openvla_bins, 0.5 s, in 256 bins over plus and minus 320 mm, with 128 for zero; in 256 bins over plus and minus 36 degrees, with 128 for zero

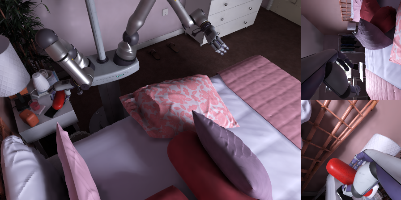R -545 -10 1316, -39 64 65, -91 -20 -35, 53, tips 17 19 136, 26 88 138, 5 88 138, -15 88 134. L 419 -295 1282, 77 59 26, 16 -57 80, 56, tips 17 -15 137, 26 -88 137, 5 -88 138, -15 -88 133. Camera 1264, -1 -64 -77

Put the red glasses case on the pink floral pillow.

173 126 98 122 52 58 92 128 128 128 128 128 128 128 128 128 128 128 128 128 128 128 128 128 128 136 128 128 128 128 128 128 128 128 128 128 128 128
